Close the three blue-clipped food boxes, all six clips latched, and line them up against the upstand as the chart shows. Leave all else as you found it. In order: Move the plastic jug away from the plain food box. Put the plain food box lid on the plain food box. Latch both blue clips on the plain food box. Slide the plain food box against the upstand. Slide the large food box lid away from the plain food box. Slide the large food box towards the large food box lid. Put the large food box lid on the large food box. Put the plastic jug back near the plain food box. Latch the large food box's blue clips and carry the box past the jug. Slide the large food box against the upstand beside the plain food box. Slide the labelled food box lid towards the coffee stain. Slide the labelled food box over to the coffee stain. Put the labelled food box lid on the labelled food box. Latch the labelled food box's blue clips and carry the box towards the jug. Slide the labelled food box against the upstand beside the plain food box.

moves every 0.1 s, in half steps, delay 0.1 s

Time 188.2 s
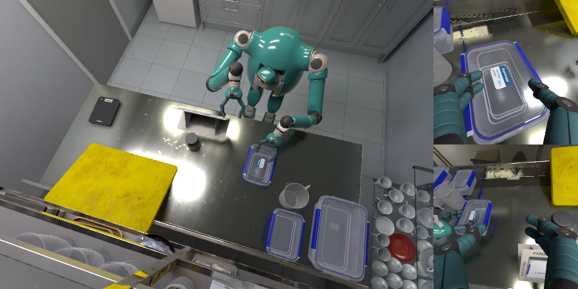C569 R512758398489566426401503517068t500457645i512542647m488542646e481779466 L559809352454563437422505562077t500548645i512453646m488453647e644814413

R493484519e477472514 L495506504
R497494505e492490505 L497502501
hold
L500500500500500500500
L500500500
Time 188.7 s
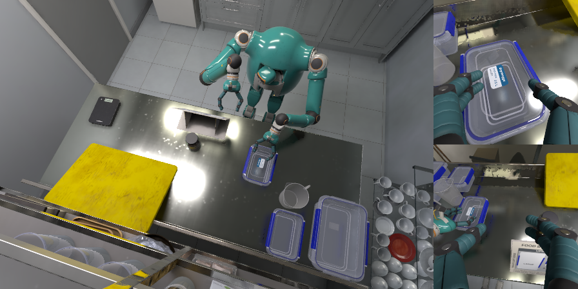C569 R510755401489567426401500515068t500457645i512542647m488542646e478776468 L558811353456562435421509561077t500548645i512453646m488453647e643814414

L503508499
L504520500
L507528500500502500500
L509532501
L509534501497502501500
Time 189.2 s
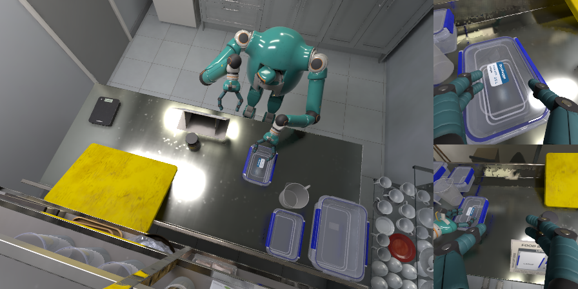C569 R510755401489567426401500515068t500457645i512542647m488542646e478776468 L559815353456562435422509561077t500548645i512453646m488453647e645817416

L509532501
L509534501502502497500
L507532500
L508530498
L508528498
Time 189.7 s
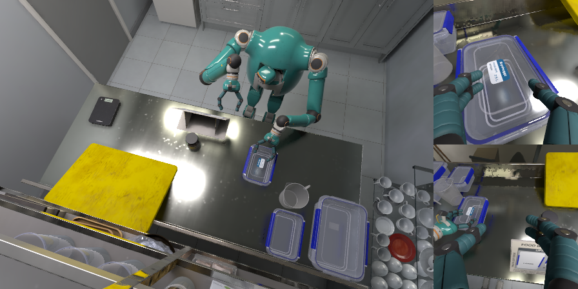C569 R510755402489567427401500515068t500457645i512542647m488542646e478776468 L560816353454559434422509562077t500548645i512453646m488453646e647818417

hold
L507528500
hold
Lm500499501
L507526500
L504524498506498494500
L498524496
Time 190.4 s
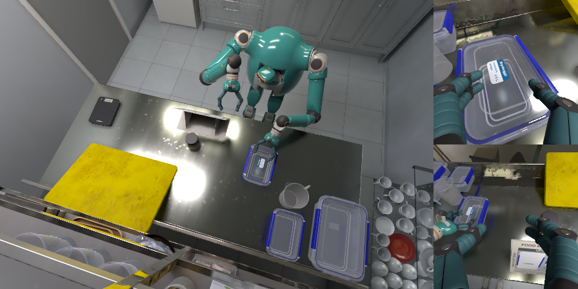C569 R510755402489567426401500515068t500457645i512542647m488542646e478776468 L560816353454559434422509562077t500548645i512453646m488453646e646818417

L494522494503496495500
L493520493502494497500t500501501m500500501
L493520493
Lt500502501
hold
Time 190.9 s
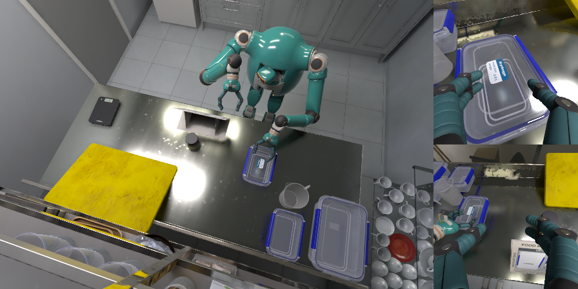C569 R510755402489567426401500515068t500457645i512542647m488542646e478776468 L559816353456560433420509560077t500546646i512453646m488452647e644818417

Lt500503500m500502500
Lt500504500
hold
Lm500502500 B501500499
Lm500502500 B502501498
Lt500504500 B503502498
Lm500502500 B504502498
B505502497
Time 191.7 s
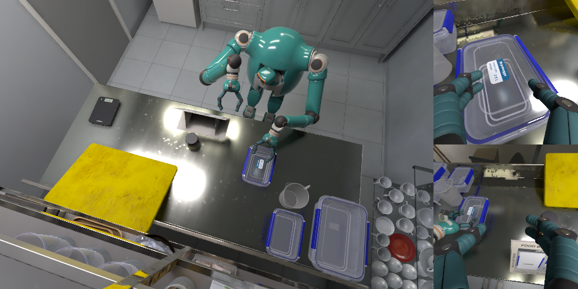C569 R510755401488567426401500516068t500457645i512542647m488542646e478775467 L558816351456560433421509560078t500548645i512453646m488453646e643818415

Lt500503501 B506502496
B507503496
Lm500501501 B507503496
B507503496
B508504495
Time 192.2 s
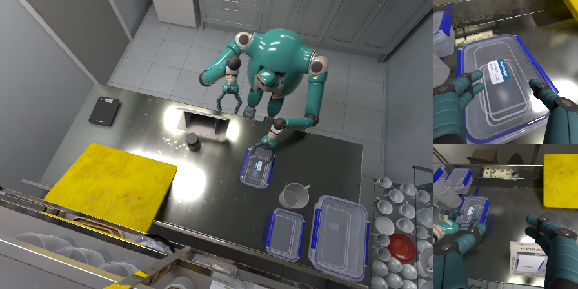C569 R508755398487567427402500517068t500457645i512542647m488542646e477775465 L555816348455560434422509561078t500549646i512453646m488455647e642818410

Lm500499501 B509504494
Lt500501500 B509504494
Lm500498500 B509504494
L499522497 B509504494
Lt500501500m500498500 B510504494
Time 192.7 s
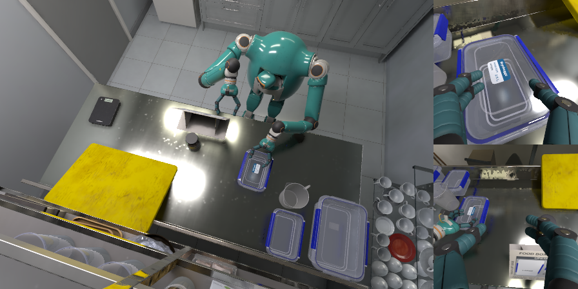C569 R505755395485567427402500520068t500457645i512542647m488542646e476776462 L552816343453560435423509563078t500549646i512453646m488454647e640818404

B510504494
B510504494
Lm500498500 B509504494
B509504495
B509504495
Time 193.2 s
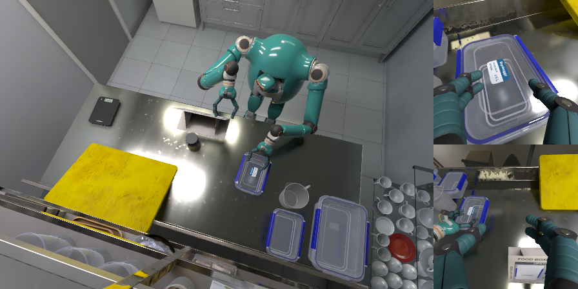C569 R503755391484567427402500522068t500457645i512542647m488542646e475776459 L548816339452560436424509565078t500548646i512453646m488453646e637818397

Lt500501500m500498501 B509504495
B508504495
B507503495
Lt500502500 B507503495
B507503496
